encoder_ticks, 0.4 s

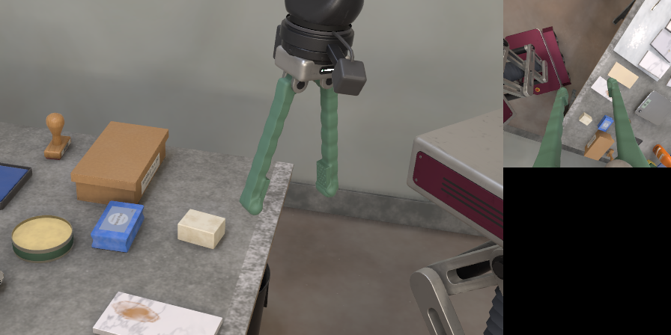R joints -72 22 14 119 -10 34 94, 88 445 258, -1 9 -100, 4 100 9, 81. Torso joints 231. Camera -424 867 689, 69 -50 -52, -56 -83 5
1232,2299,2210,3407,1938,2440,3122,81,231

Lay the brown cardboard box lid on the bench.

1387,2298,2194,3530,1968,2195,2993,69,231
